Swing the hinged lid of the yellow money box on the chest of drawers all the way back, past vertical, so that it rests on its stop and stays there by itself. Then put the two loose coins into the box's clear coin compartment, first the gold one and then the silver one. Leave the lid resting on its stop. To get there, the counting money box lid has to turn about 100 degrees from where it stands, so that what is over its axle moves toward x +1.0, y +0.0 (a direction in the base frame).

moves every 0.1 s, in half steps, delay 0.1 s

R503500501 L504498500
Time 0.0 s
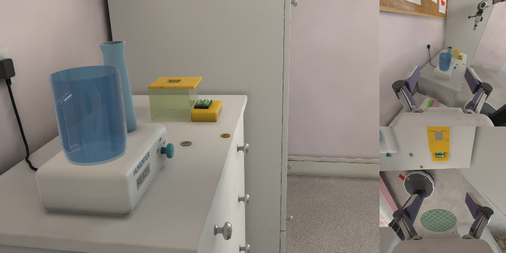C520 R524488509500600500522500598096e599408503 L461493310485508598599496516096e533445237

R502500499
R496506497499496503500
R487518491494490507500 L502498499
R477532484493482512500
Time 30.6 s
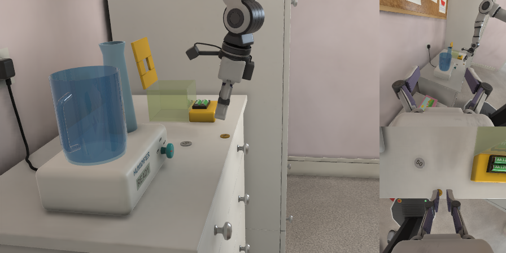C520 R513572471476596512514491599017e524441473 L461493310485508599599496516096e533445237

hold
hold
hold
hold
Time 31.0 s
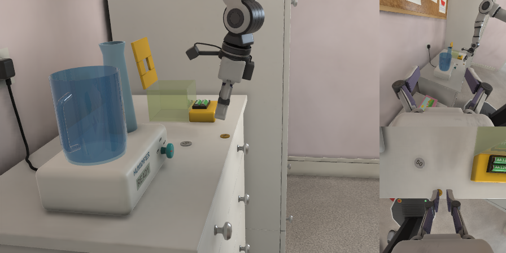C520 R513572471476596512514491599017e524441473 L461493310485508598599496516096e533445237

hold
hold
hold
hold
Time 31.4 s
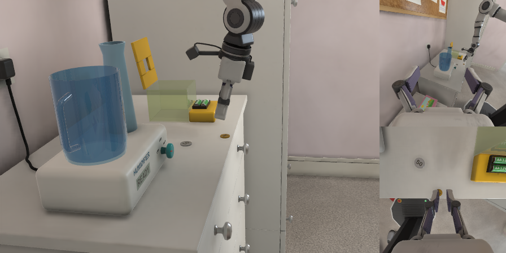C520 R513572471476596512514491599017e524441473 L461493310485508598599496516096e533445237

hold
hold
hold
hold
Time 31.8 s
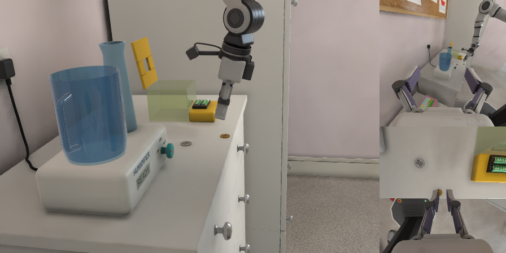C520 R513572471476596512514491599017e524441473 L461493310485508598599496516096e533445237

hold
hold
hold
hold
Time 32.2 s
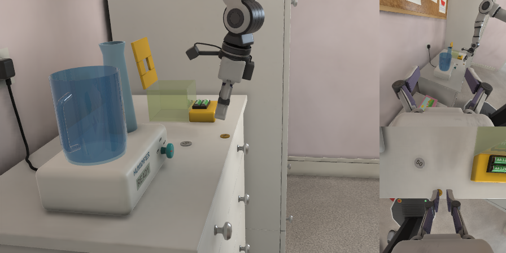C520 R513572471476596512514491599017e524441473 L461493310485508598599496516096e533445237

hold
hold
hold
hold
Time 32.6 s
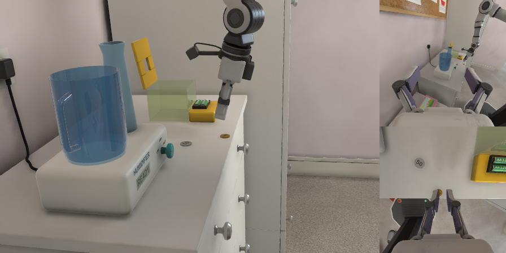C520 R513572471476596512514491599017e524441473 L461493310485508599599496516096e533445237

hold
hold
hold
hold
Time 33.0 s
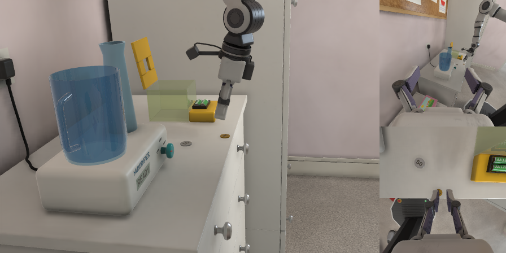C520 R513572471476596512514491599017e524441473 L461493310485508599599496516096e533445237

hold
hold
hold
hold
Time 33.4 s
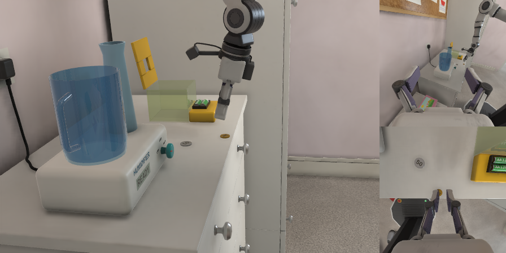C520 R513572471476596512514491599017e524441473 L461493310485508598599496516096e533445237

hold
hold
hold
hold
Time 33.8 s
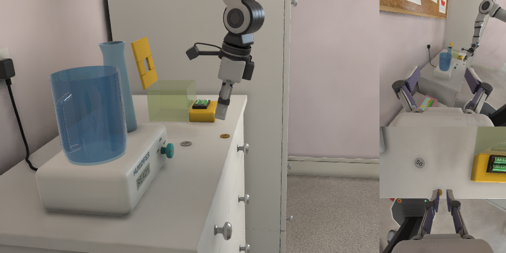C520 R513572471476596512514491599017e524441473 L461493310485508598599496516096e533445237

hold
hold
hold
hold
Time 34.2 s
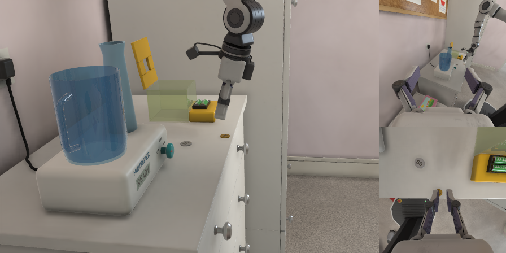C520 R513572471476596512514491599017e524441473 L461493310485508598599496516096e533445237

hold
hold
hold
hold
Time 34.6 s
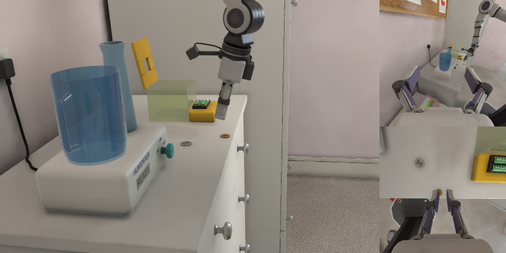C520 R513572471476596512514491599017e524441473 L461493310485508599599496516096e533445237

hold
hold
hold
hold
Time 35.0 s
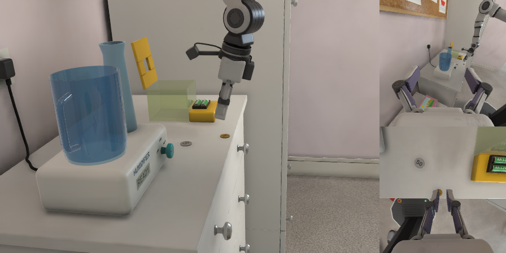C520 R513572471476596512514491599017e524441473 L461493310485508599599496516096e533445237

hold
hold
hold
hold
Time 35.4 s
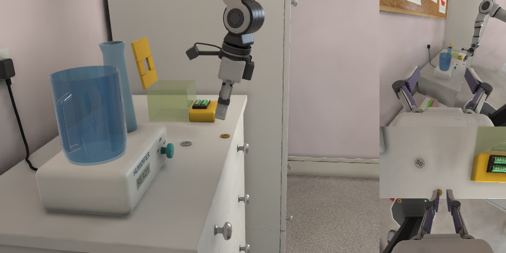C520 R513572471476596512514491599017e524441473 L461493310485508598599496516096e533445237

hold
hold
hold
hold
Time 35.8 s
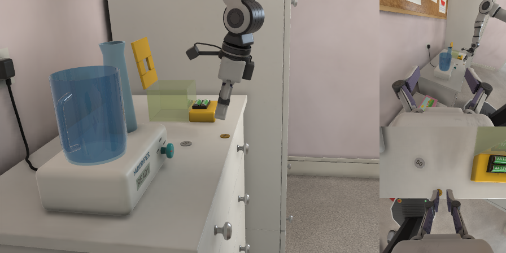C520 R513572471476596512514491599017e524441473 L461493310485508598599496516096e533445237

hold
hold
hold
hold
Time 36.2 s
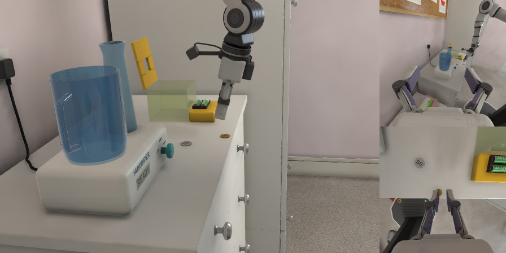C520 R513572471476596512514491599017e524441473 L461493310485508598599496516096e533445237

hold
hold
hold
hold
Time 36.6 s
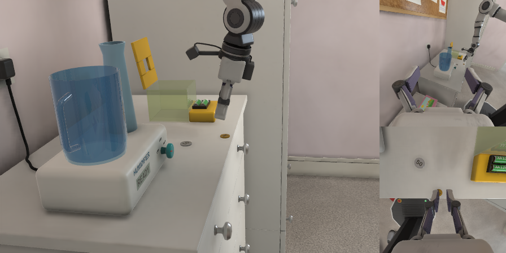C520 R513572471476596512514491599017e524441473 L461493310485508599599496516096e533445237

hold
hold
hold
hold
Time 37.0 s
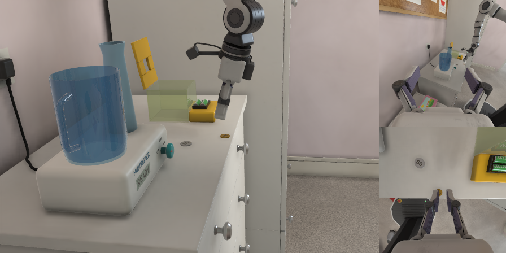C520 R513572471476596512514491599017e524441473 L461493310485508599599496516096e533445237

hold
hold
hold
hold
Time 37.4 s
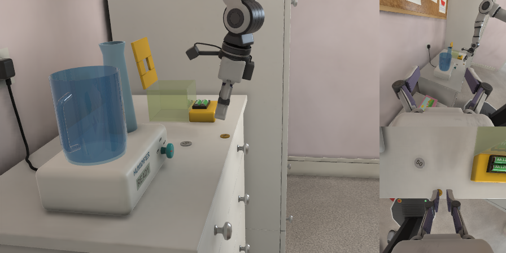C520 R513572471476596512514491599017e524441473 L461493310485508598599496516096e533445237

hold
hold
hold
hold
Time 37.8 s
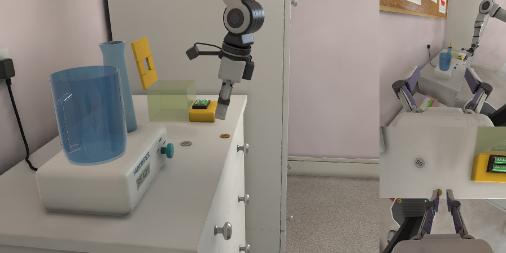C520 R513572471476596512514491599017e524441473 L461493310485508598599496516096e533445237

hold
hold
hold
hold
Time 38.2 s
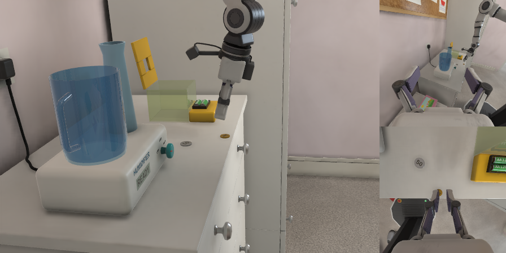C520 R513572471476596512514491599017e524441473 L461493310485508598599496516096e533445237

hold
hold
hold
R502506499496502497523
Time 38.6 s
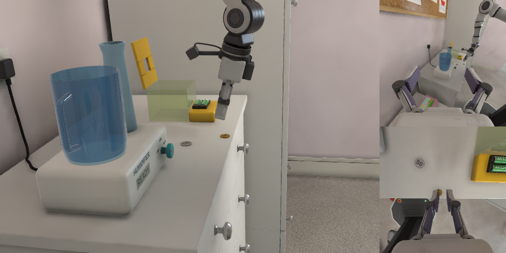C520 R513572471476596512514491599017e524441473 L461493310485508599599496516096e533445237

R501514497492502493500
R502524495488504488500
R501532493486506484500
R501536493487506486500
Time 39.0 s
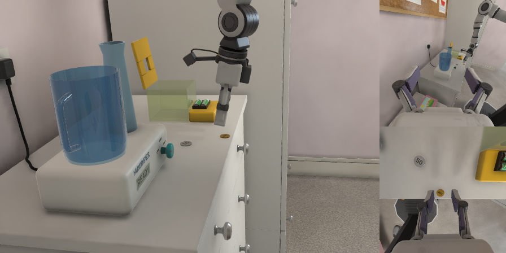C520 R513575470482598507516496599040e524443474 L461493310485508598599496516096e533445237

R502536495491504491500
R504532498
R503526501
R503516501
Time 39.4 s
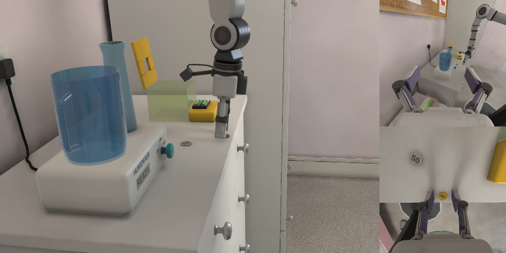C520 R513582469488599502519500598040e521449473 L461493310485508598599496516096e533446237

hold
R503504501500500500490
R503504501500500500490
R503504501500500500490
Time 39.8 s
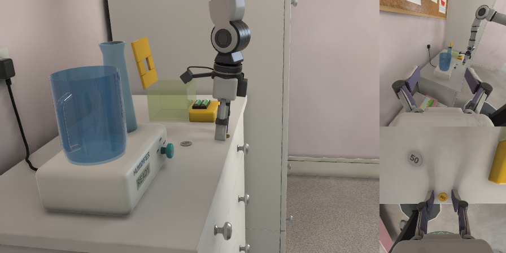C520 R513583469488599502519500598034e521451473 L461493310485508599599496516096e533445237

R502506504500500500497
R502506504500500500490
R502506504501498502492
hold
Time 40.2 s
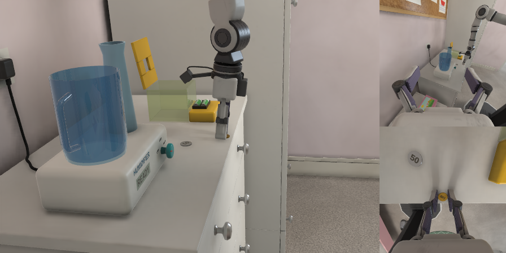C520 R513583469488599502519500598022e521451473 L461493310485508599599496516096e533445237

R501506502500500500500
R501506502500500500497
hold
hold
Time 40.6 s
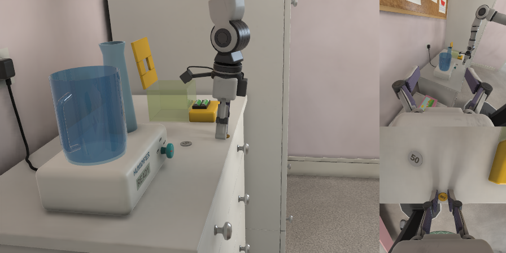C520 R513583469488599502518500598022e521451473 L461493310485508599599496516096e533445237

hold
hold
hold
hold
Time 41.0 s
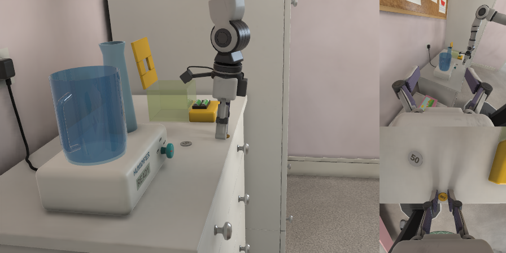C520 R513583469488599502518500598022e521451473 L461493310485508599599496516096e533445237

hold
hold
hold
hold
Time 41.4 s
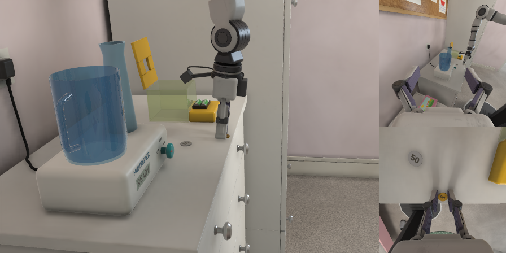C520 R513583469488599502518500598022e521451473 L461493310485508599599496516096e533445237

hold
hold
hold
hold
